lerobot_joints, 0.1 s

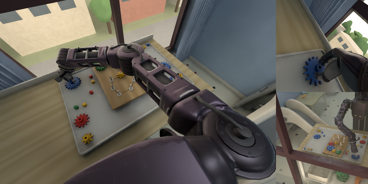R joints 81 -2 -93 60 67 -49 28, 585 167 38, 0 0 -100, 75 66 0, 28, tips 13 18 104, 19 59 105, 5 59 105, -9 33 56, -18 33 50. Torso joints 549. Base. Camera 114 -29 494, 47 -21 -86, -41 -91 0
{"j1.pos": 81.1, "j2.pos": -2.0, "j3.pos": -93.0, "j4.pos": 59.8, "j5.pos": 66.9, "j6.pos": -49.2, "j7.pos": 28.2, "grip.pos": 35, "thumb_x.pos": 12.9, "thumb_y.pos": 17.7, "thumb_z.pos": 104.1, "index_x.pos": 19.5, "index_y.pos": 58.8, "index_z.pos": 105.3, "middle_x.pos": 5.3, "middle_y.pos": 58.6, "middle_z.pos": 105.1, "ring_x.pos": -8.6, "ring_y.pos": 33.4, "ring_z.pos": 55.9, "little_x.pos": -18.2, "little_y.pos": 33.2, "little_z.pos": 50.1, "t1.pos": 548.7, "forward.pos": 0.0, "left.pos": 0.0, "turn_left.pos": 0.0}

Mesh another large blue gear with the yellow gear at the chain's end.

{"j1.pos": 80.5, "j2.pos": -2.1, "j3.pos": -92.6, "j4.pos": 59.3, "j5.pos": 66.3, "j6.pos": -49.0, "j7.pos": 27.9, "grip.pos": 27, "thumb_x.pos": 13.0, "thumb_y.pos": 20.6, "thumb_z.pos": 104.1, "index_x.pos": 19.5, "index_y.pos": 53.8, "index_z.pos": 105.3, "middle_x.pos": 5.3, "middle_y.pos": 53.6, "middle_z.pos": 105.1, "ring_x.pos": -8.6, "ring_y.pos": 33.3, "ring_z.pos": 55.9, "little_x.pos": -17.5, "little_y.pos": 33.3, "little_z.pos": 49.3, "t1.pos": 548.0, "forward.pos": 0.0, "left.pos": 0.0, "turn_left.pos": 0.0}
